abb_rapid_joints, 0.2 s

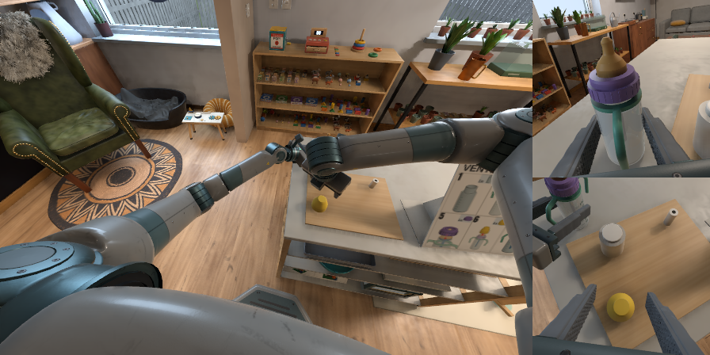R joints 91 20 -102 125 -116 100 137, 534 -91 120, 39 -23 -89, -52 -85 -1, 75. L joints 42 15 -50 79 -120 30 -21, 779 -80 54, 56 -75 -34, -80 -60 0, 59. Torso joints 683. Base. Camera 129 19 622, 61 16 -78, 25 -97 0
T_ROB_R: MoveAbsJ [90.5,20.3,-102.3,124.9,-115.7,99.7,136.8], vmax, fine, tool0;
T_ROB_R: g_MoveTo 75.4;
T_ROB_L: MoveAbsJ [42.3,15.0,-49.6,78.7,-120.2,30.1,-21.1], vmax, fine, tool0;
T_ROB_L: g_MoveTo 58.8;
Set_torso [683.0];
Set_base [0.0,0.0,0.0];

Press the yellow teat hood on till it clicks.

T_ROB_R: MoveAbsJ [88.1,19.3,-105.0,126.3,-119.7,100.2,139.1], vmax, fine, tool0;
T_ROB_L: MoveAbsJ [42.3,15.0,-49.6,78.7,-120.2,30.2,-21.0], vmax, fine, tool0;
T_ROB_L: g_MoveTo 49.0;
Set_base [0.0,0.1,0.0];
